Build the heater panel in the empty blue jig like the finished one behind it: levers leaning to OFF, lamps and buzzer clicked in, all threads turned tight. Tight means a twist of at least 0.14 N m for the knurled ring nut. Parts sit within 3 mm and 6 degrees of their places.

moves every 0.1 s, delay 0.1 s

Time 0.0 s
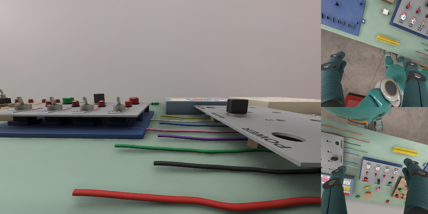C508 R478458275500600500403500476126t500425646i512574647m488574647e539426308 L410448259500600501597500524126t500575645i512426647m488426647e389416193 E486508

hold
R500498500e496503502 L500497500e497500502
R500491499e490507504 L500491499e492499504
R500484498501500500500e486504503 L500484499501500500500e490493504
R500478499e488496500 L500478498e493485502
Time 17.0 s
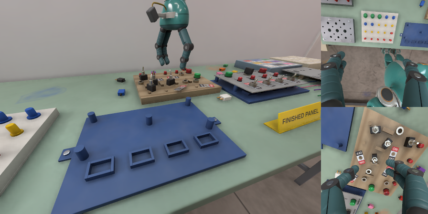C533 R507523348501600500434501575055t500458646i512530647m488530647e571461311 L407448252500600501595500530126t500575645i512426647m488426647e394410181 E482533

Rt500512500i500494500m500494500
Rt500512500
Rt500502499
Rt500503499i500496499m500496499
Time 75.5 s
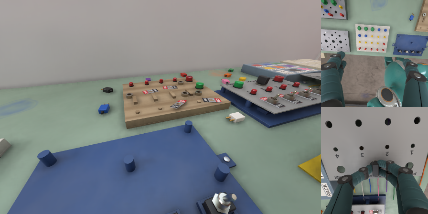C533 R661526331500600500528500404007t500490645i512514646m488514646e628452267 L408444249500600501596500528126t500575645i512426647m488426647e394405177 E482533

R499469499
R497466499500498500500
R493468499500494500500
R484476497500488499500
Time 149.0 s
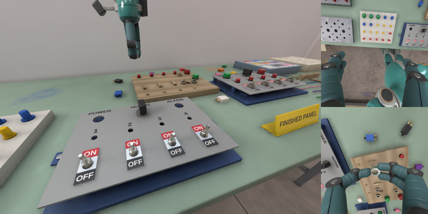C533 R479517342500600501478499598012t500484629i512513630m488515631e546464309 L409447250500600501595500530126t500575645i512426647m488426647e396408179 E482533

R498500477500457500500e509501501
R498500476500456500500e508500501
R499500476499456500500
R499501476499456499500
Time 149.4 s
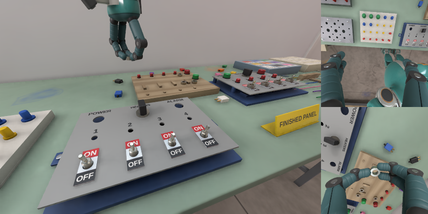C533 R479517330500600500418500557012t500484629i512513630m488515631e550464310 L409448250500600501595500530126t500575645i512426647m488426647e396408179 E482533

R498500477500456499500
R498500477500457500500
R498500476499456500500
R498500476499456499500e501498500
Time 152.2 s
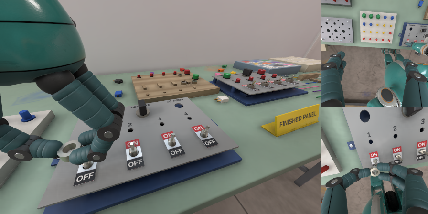C533 R475530269500600500599500513013t500484630i512513630m488514631e539473307 L409448250500600501595500530126t500575645i512426647m488426647e396408179 E482533

hold
R500500500
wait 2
R501501501500495500500
R501502502500490499500
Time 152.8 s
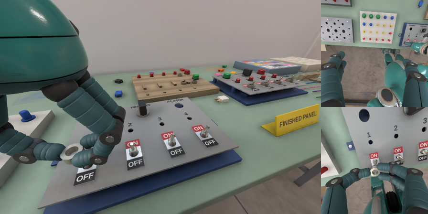C533 R475531269500600500599500514013t500484630i512513630m488514631e539473307 L409448250500600501595500530126t500575645i512426647m488426647e396408179 E482533

R501502502499487498500
R500503502499486497500
R500506502500490498500
R500508501500495499500
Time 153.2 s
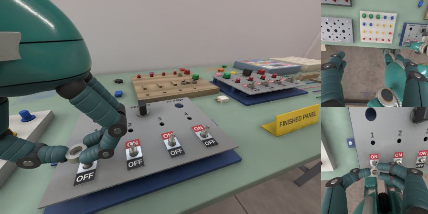C533 R475532270503600499595497532013t500484630i512513630m488514631e538473307 L409448250500600501595500530126t500575645i512426647m488426647e396408179 E482533

R500509501500498500500
R500508502
R499506502
R499505502
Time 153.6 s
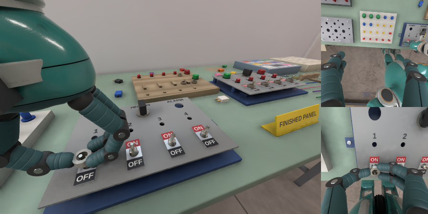C533 R475536271504600499594497535013t500484630i512513630m488514631e538475307 L409448250500600501595500530126t500575645i512426647m488426647e396408179 E482533

R500505501
R500504500
hold
hold
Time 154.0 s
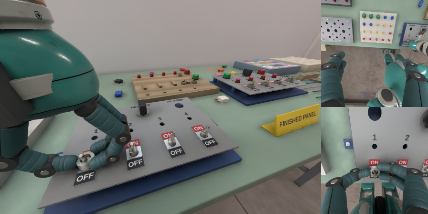C533 R475537271504600500594497535012t500484630i512513630m488514631e538476307 L409448250500600501595500530126t500575645i512426647m488426647e396408179 E482533

R500500500500512500500
R500501500500527500500
R500501500500542500500
R501500501500554500500
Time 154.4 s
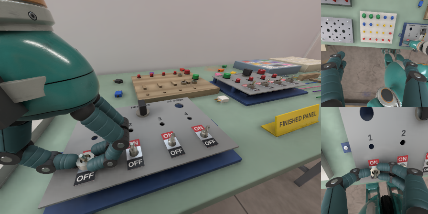C533 R475537271503600499600497508012t500484630i512513630m488514630e539478306 L409448250500600501595500530126t500575645i512426647m488426647e396408179 E482533

R501500501500559501500
R501501500500559501500
R501500500499559500500
R501500500499559500500
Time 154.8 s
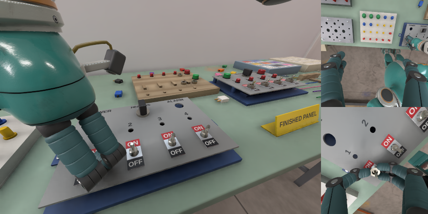C533 R475537271501600497570497429012t500484630i512513630m488514630e542482306 L409448250500600501595500530126t500575645i512426647m488426647e396408179 E482533

R501500500500560500500
R501500500500559500500
R501500500500560500500
R501500500500560501500
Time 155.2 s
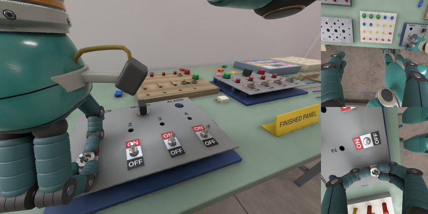C533 R476537271498600497488496401012t500484630i512513630m488514630e543486306 L409448250500600501595500530126t500575645i512426647m488426647e396408179 E482533

R501500499500559501500
R501500499500559500500
R501500499499559500500
R500501499499559500500
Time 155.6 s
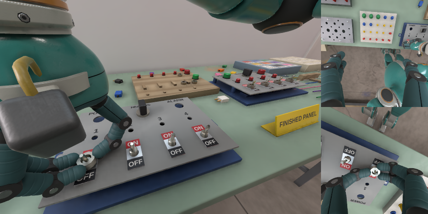C533 R476537271496600500415497448012t500484630i512513630m488514630e543492304 L408448250500600501595500530126t500575645i512426647m488426647e396408179 E482533

R500500499500559500500
R500500499500559500500e495510496
R500500499500558501500e496498500
R500500499500557500500e496487504
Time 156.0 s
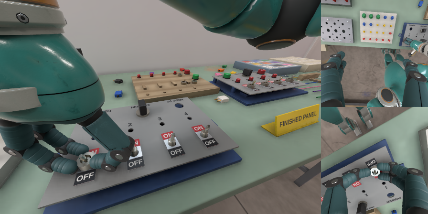C533 R476537271497600502403497523012t500484630i512513630m488514630e542495303 L409448250500600501595500530126t500575645i512426647m488426647e396408179 E482533

R500500499500558500500e496481505
R499500500500559501500e496480505
R500500500500559501500e496484504
R500500500499559500500e496484503
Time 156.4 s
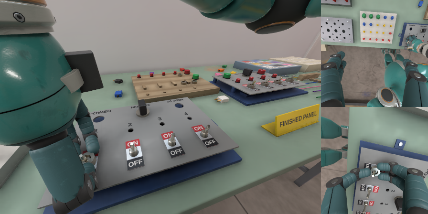C533 R475537271500600504465496594012t500484630i512513630m488514630e539487305 L409448250500600501595500530126t500575645i512426647m488426647e396408179 E482533

R499500500499559500500
R500500500500558500500e499504498
R500500500500549501500
R500500500500536500500i500498500m500497499
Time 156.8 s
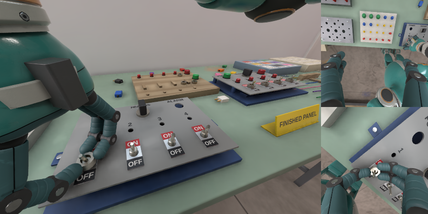C533 R475537271503600502541497591012t500484630i512513630m488513630e539486305 L409448250500600501595500530126t500575645i512426647m488426647e396408179 E482533

R500500500500520500500t500501500i500499500m500499500
R500500500500507500500t500499500i500501500m500501500
Rt500498500i500502500m500502500
Rt500497500i500503500m500503500
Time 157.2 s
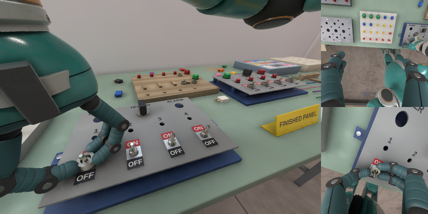C533 R475537271504600501570497572013t500484630i512513631m488514630e539488304 L409448250500600501595500530126t500575645i512426647m488426647e396408179 E482533

hold
Ri500502500m500502500
Ri500502500
R500500500500499500500m500501500
R500499500500488502500
R501499499499474503500t500500499
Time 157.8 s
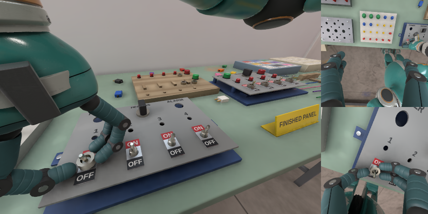C533 R475537271503600501567497574019t500481630i512517631m488517630e539488304 L409448250500600501595500530126t500575645i512426647m488426647e396408179 E482533

R501499499499459502500
R501499500499447501500
R500500500499442500500
R500500500500441500500
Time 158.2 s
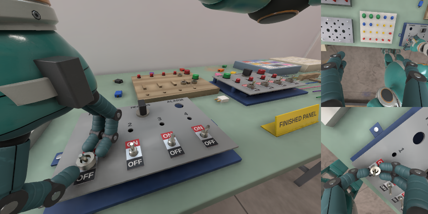C533 R475537271500600500507500600019t500481629i512518631m488517630e541484306 L408448250500600501595500530126t500575645i512426647m488426647e396408179 E482533

R501500501500441500500
R501500501500440500500
R500500500500440500500e499488503
R500500500501441499500
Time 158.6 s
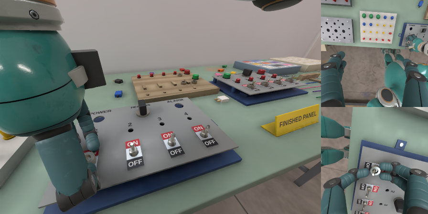C533 R476537271500600500427500568019t500481629i512518631m488517630e541480307 L409448250500600501595500530126t500575645i512426647m488426647e396408179 E482533

R500500501501441499500
R500499501500441500500
R500500501500441500500
R500500501500441500500
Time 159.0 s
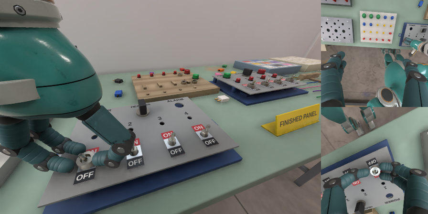C533 R476537271500600500400500496019t500481629i512518631m488517630e541477307 L409447250500600501595500530126t500575645i512426647m488426647e396408179 E482533

R500500501500440499500
R499500500500440499500
R499500500500441500500
R499500500500441500500
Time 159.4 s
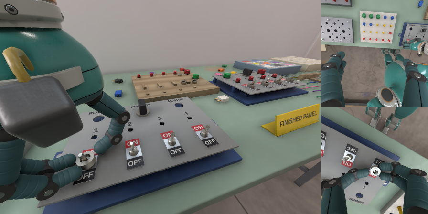C533 R475537271500600500450500413019t500481629i512518631m488517630e540473308 L408447250500600501595500530126t500575645i512426647m488426647e396408179 E482533

R500500500501441500500
R500500500501441500500
R499500500500440499500
R499500500500440499500e498491500
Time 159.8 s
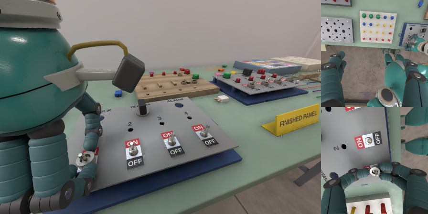C533 R475537272500600500536500407019t500481629i512518631m488517630e540471308 L409447250500600501595500530126t500575645i512426647m488426647e396408179 E482533

R499500500500441500500
R500500499500441500500
R500500499501440500500
R500500499501442500500
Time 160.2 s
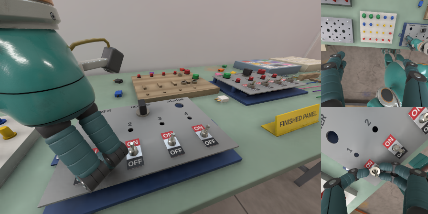C533 R475537271500600500595500470019t500481629i512518631m488517630e539468308 L409447250500600501595500530126t500575645i512426647m488426647e396408179 E482533

R500500500500451500500
R500500500500464499500
R500500500500479500500
R500501500500492500500
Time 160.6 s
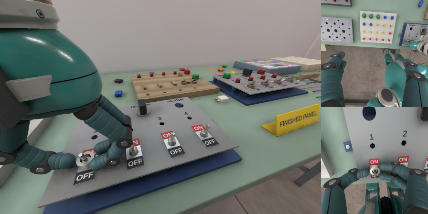C533 R475537271500600500594500534019t500481629i512518631m488517630e539467308 L409447250500600501595500530126t500575645i512426647m488426647e396408179 E482533

hold
R500500500
Rt500503500i500497500m500497500
Rt500505500i500495500m500495500
Ri500495500
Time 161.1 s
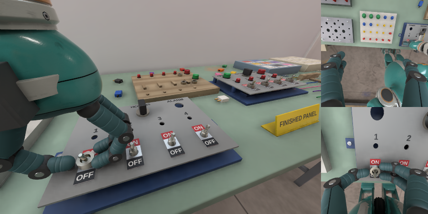C533 R475537271500600500593500538017t500482629i512516631m488516630e539468308 L409447250500600501595500530126t500575645i512426647m488426647e396408179 E482533

Rt500499500i500495500m500495500
Rt500500499i500499499m500499499
Rt500503498i500498498m500498498
Rt500506497i500497498m500498498
Ri500497498
R500500500500502500500i500496498m500496498
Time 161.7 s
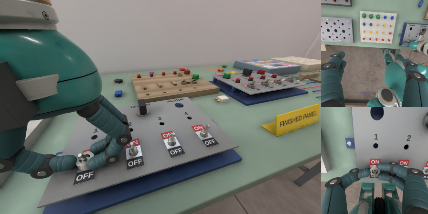C533 R475537271500600500593500537013t500484629i512514631m488514630e539468308 L408447250500600501595500530126t500575645i512426647m488426647e396408179 E482533

R500500500500512500500
R500500500500525500500
R500500500500540500500
R500500501500552501500e501501500
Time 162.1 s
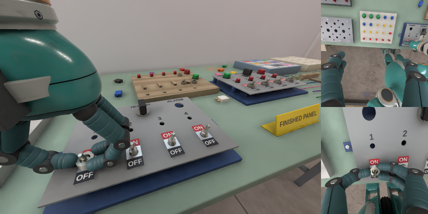C533 R475537271500600500599500511013t500484629i512514631m488514630e539469307 L409447250500600501595500530126t500575645i512426647m488426647e396408179 E482533

R500500501500557501500
R501500501500559501500
R501500501499560500500
R501500501499559500500
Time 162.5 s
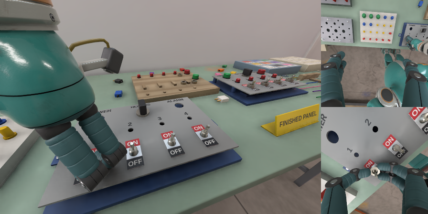C533 R475537271500600500580500440013t500484629i512514631m488514630e539470308 L409447250500600501595500530126t500575645i512426647m488426647e396408179 E482533

R501500501500559500500
R501500500500560500500e501502500
R501500500500560501500
R501500500500559501500
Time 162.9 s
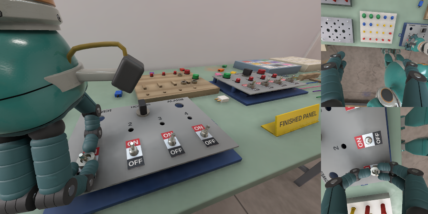C533 R475537272500600500492500400013t500484629i512514631m488514630e540472308 L409447250500600501595500530126t500575645i512426647m488426647e396408179 E482533

R501500500500559500500
R501500500500560500500
R501500500500559500500
R501500499500559501500
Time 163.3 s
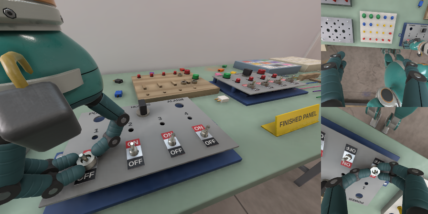C533 R476537272500600500417500444013t500484629i512514631m488514631e540476307 L408448250500600501595500530126t500575645i512426647m488426647e396408179 E482533

R501500499500559501500e501505500
R501500499499559500500
R500500499499559500500
R500500499500560501500
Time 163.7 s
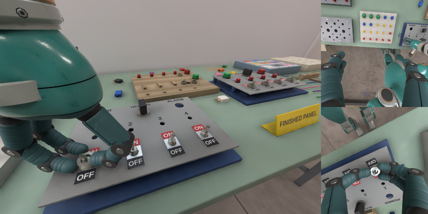C533 R476537271500600500404500530013t500484629i512514631m488514631e541479307 L408447250500600501595500530126t500575645i512426647m488426647e396408179 E482533

R500500499500560501500
R500500499500560500500e500507498
R500500499499559500500
R500500499500559500500
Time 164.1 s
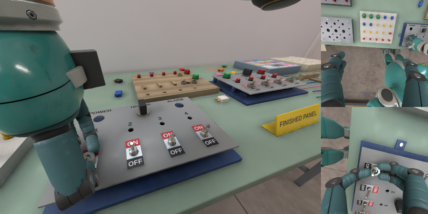C533 R476537271500600500454500589013t500484629i512514631m488514631e541482306 L409447250500600501595500530126t500575645i512426647m488426647e396408179 E482533

R500500499500559500500
R500500500500558501500
R500500500500549501500e500507499
R500499500500536500500t500503499m500496498
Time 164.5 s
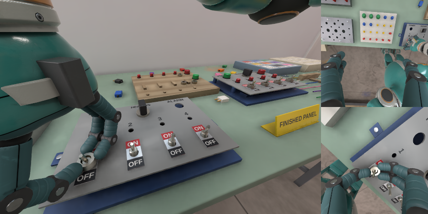C533 R475537271500600500547500588013t500484629i512514631m488514630e541487305 L408448250500600501595500530126t500575645i512426647m488426647e396408179 E482533

R500499499500520500500t500501499i500498499m500499499
R500500500500507500500t500499500i500501500m500501500
R500500500t500498500i500502500m500502500
R500500500500500500500t500498500i500503500m500503500
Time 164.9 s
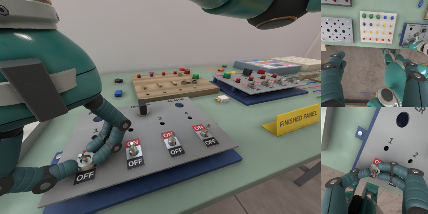C533 R475537271500600500568500573014t500483629i512514631m488514630e541488305 L409447250500600501595500530126t500575645i512426647m488426647e396408179 E482533

hold
Ri500502500m500502500
hold
R500500500500499500500
R500499500500488500500
R500499500500474500500
